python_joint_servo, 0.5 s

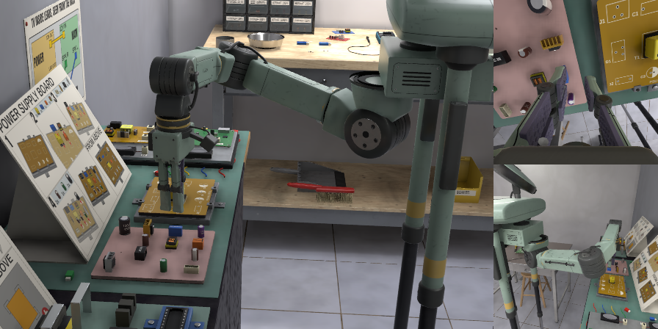R joints 29 102 -76 110 -73 99 -85, 621 205 77, 0 -1 -100, -21 -98 1, 23. Torso joints 617. Base. Camera 374 1487 669, 8 -93 -37, -100 -9 2
arm.servo_j([0.513, 1.786, -1.327, 1.919, -1.278, 1.727, -1.476])
arm.gripper.move(0.023)
torso.move(0.617)
base.move(0.000, 0.000, 0.000)

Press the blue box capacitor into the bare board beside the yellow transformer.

arm.servo_j([0.458, 1.747, -1.351, 1.918, -1.325, 1.713, -1.668])
